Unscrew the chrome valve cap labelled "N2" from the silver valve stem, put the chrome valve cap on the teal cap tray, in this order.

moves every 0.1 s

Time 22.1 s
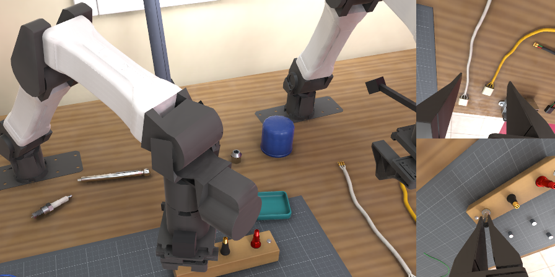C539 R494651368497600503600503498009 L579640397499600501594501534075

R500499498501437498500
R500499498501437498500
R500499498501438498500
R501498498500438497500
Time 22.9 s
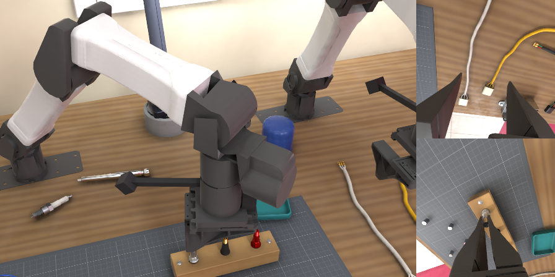C539 R492651367497600502490497599009 L579640397499600501594501534075

R503495498500436497500
R503495498500436497500
R504494499500438497500
R504494499500436497500
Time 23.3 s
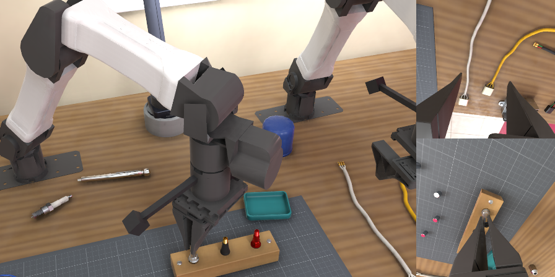C539 R492651366497600502418496557009 L579640397499600501594501534075

R503494499500437497500
R503494500500452497500
R503494502500475497500
hold
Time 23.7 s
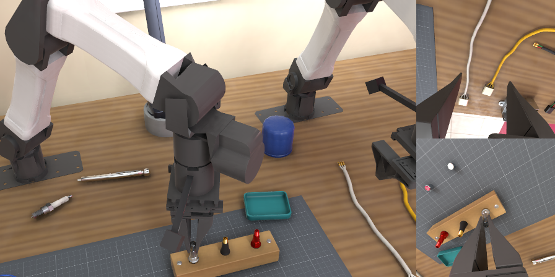C539 R493651365497600501400497508009 L579640397499600501594501534075

hold
R502494501499499498519
hold
hold
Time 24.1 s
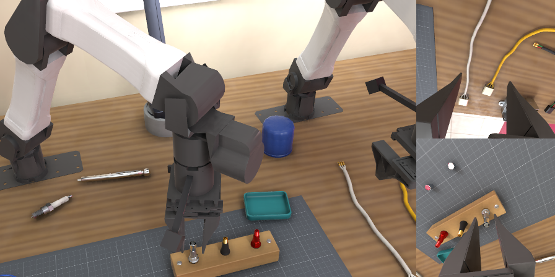C539 R493651366497600501400497508028 L579640397499600501594501534075

hold
R501493501500504498500
R500494501499526499500
R501495501499549500500
R502498501499562500500
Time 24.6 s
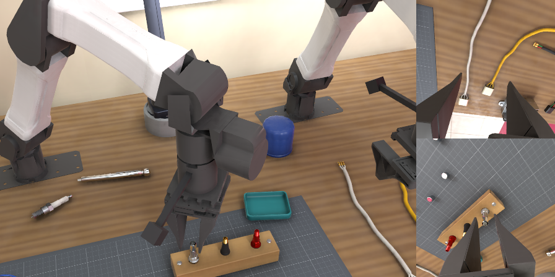C539 R492649365498600501408498539028 L579640397499600501594501534075

R501503502500565501500
R500506504501565502500
R501506505501566502500
R500504503500567502500
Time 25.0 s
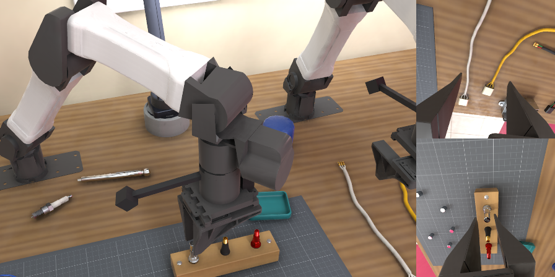C539 R493650367498600501471499596028 L579640397499600501594501534075

R500503502500566502500
R501503501500565502500
R501503501500565501500
R502501501500565500500
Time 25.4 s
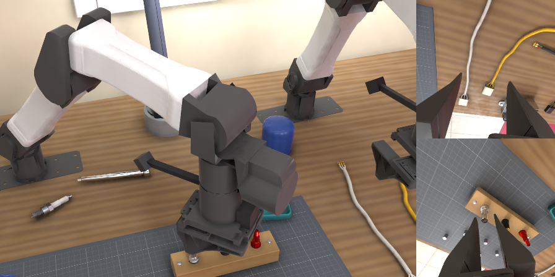C539 R493650367498600501557500582028 L579640397499600501594501534075

R502499501499565500500
R502499501499565500500
R502496499499565500500
R502493497498565499500
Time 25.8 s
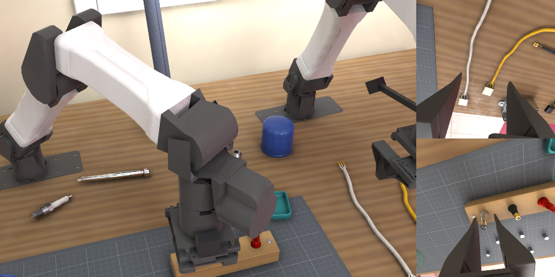C539 R494651368497600503600503508028 L579640397499600501594501534075

R502492496497565499500
R501493497497565499500
R501495497497563499500
R500496497498553499500
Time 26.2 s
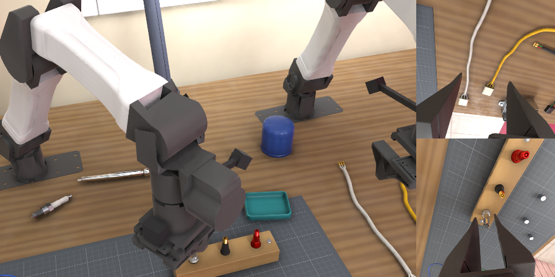C539 R495650368498600502571503429028 L579640397499600501594501534075

R499497498499541499500
R499497498499524499500
R500496498499512499500
R501495498499505498500
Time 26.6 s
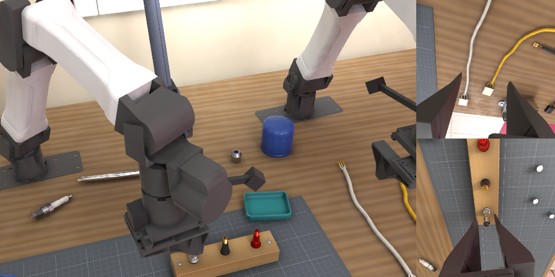C539 R494651367497600502539503408028 L579640397499600501594501534075

R501495499499503498472
hold
hold
hold
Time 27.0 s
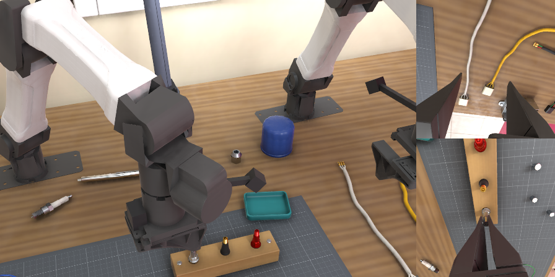C539 R494651367497600502537503407009 L579640397499600501594501534075

R501496500499495498500
R501497501500474498500
R501499502502451498500
R501498502502439499500
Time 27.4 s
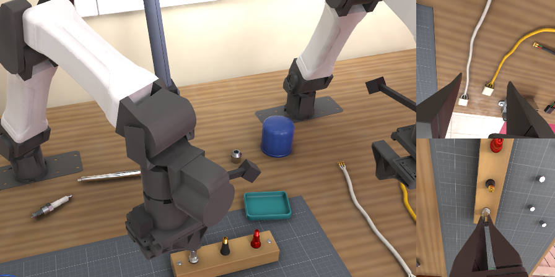C539 R494651367498600502564503423009 L579640397499600501594501534075

R501498502502437499500
R500498500502438498500
R500498500502438498500
R500498499502437498500
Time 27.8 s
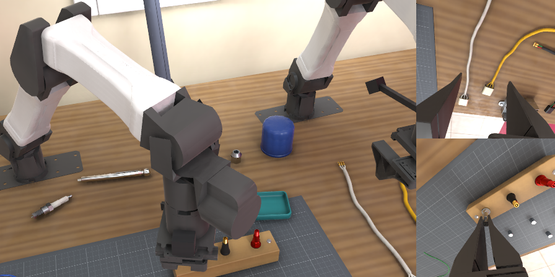C539 R494651368497600502600503498009 L579640397499600501594501534075

R500498498501437498500
R500498498501437498500
R500498497501438498500
R500496497500438497500
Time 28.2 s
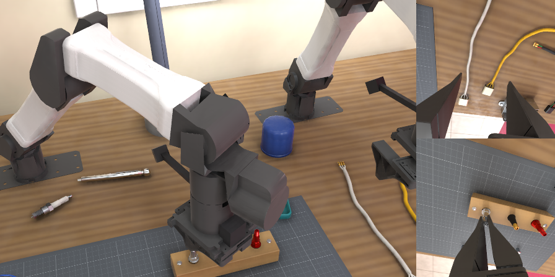C539 R493650368497600503568500573009 L579640397499600501594501534075

R500494497499436497500
R500493497499436497500
R500493497500436497500
R500493497500438497500
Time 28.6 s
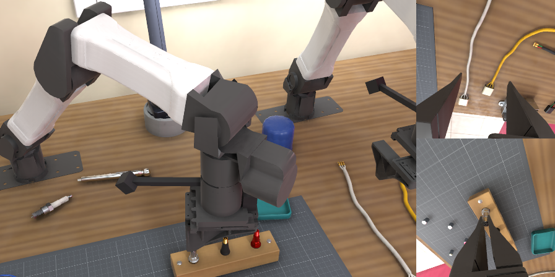C539 R492650367498600503489497599009 L579640397499600501594501534075

R501493497499437497500
R501493497499437497500
R501493498499437497500
R501493497499437497500
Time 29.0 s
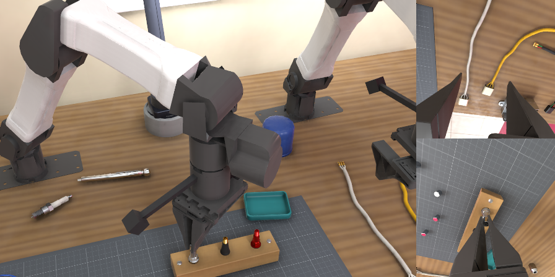C539 R492650366498600502418497558009 L579640397499600501594501534075

R500493497499443498500
R501492500499463498500
hold
R500492500499496498500
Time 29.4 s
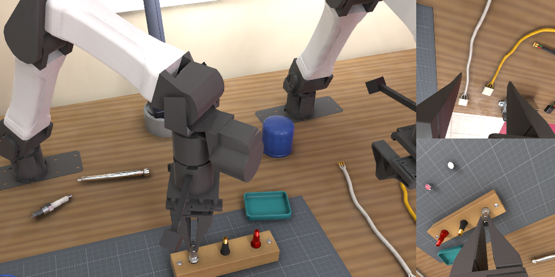C539 R493651366498600502400497508009 L579640397499600501594501534075

hold
hold
R500492500499499498519
hold
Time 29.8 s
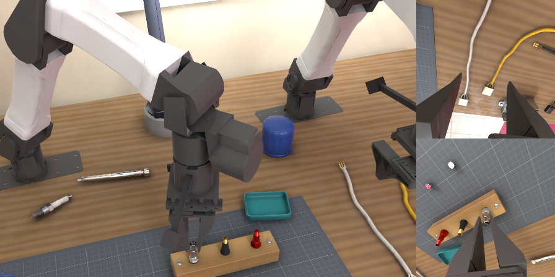C539 R492651366497600502400497508026 L579640397499600501594501534075

hold
hold
R500492500499505498500
R500494501499526500500
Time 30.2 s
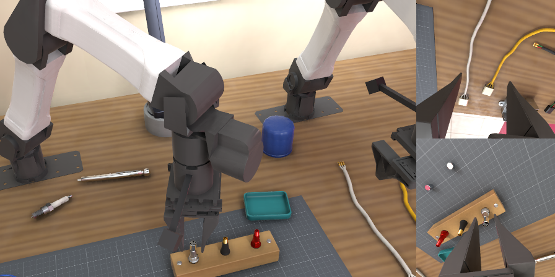C539 R492651366497600502401497513028 L579640397499600501594501534075

R500496500499550501500
R502499500499562501500
R501503502499564502500
R500505504500564502500
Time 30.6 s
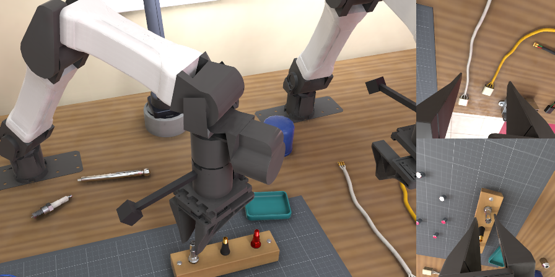C539 R492649366498600501443498582028 L579640397499600501594501534075

R501506504500564502500
R500504503500565502500
R500503501500565502500
R501502501500565502500
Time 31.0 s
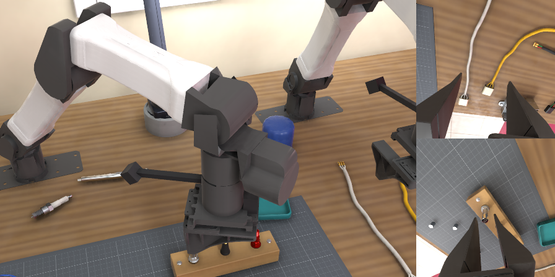C539 R493649367498600501526499596028 L579640397499600501594501534075

R502502501499565502500
R502501501499566501500
R502500500499565500500
R500500500499566500500
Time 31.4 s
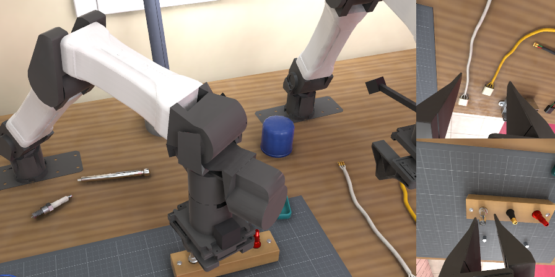C539 R494651368498600502592501540028 L579640397499600501594501534075

R500496499499565500500
R502492498498565499500
R503491496497566499500
R501493496497565499500
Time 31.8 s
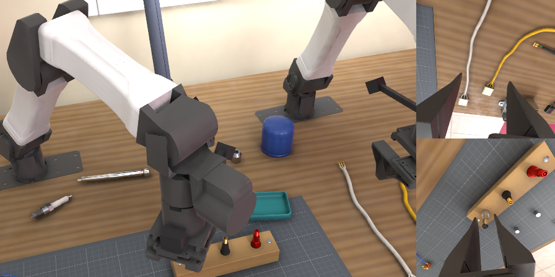C539 R495650368498600502589503455028 L579640397499600501594501534075

R500496496498562499500
R500497498499553500500
R500497498499542500500
R499496498498525499500
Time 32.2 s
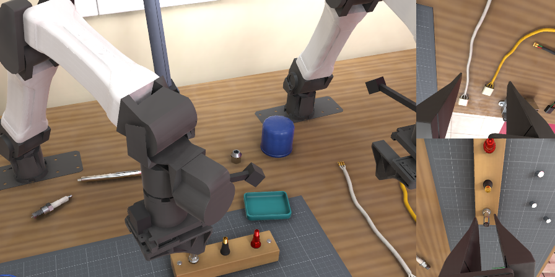C539 R494651367497600502543503410028 L579640397499600501594501534075

R499495499498512498500
hold
R502496500499502498472
hold
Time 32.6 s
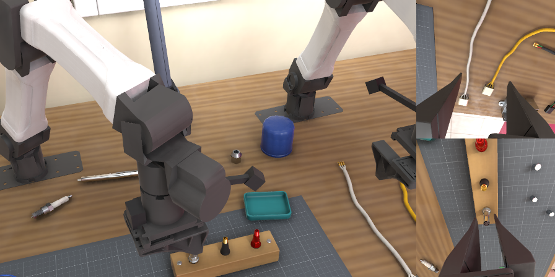C539 R494651367498600502537503407017 L579640397499600501594501534075

hold
R501495501
R501496501499495499500
R501498501500474499500
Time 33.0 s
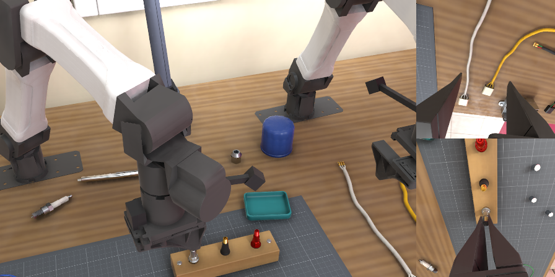C539 R494651367498600501541502409009 L579640397499600501594501534075

R501500501502452499500
R502500503503439499500
R501499503502436499500
R500499501502437498500
